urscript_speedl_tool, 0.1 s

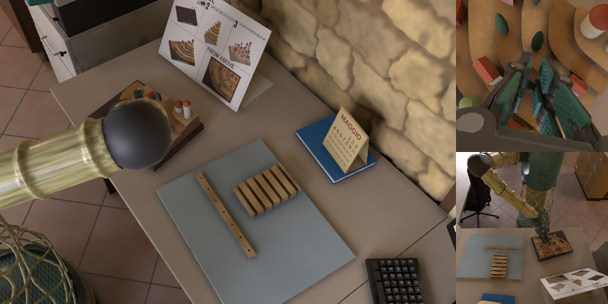R -248 1132 937, 12 82 56, 95 8 -32, 13. Base. Camera 1217, 0 81 59, 100 0 0

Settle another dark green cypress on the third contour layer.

speedl(in_tool([0.013, -0.009, 0.012, -0.12, -0.38, -0.06]), a=5)
rq_move(255)
set_base([0.000, 0.000, 0.00])
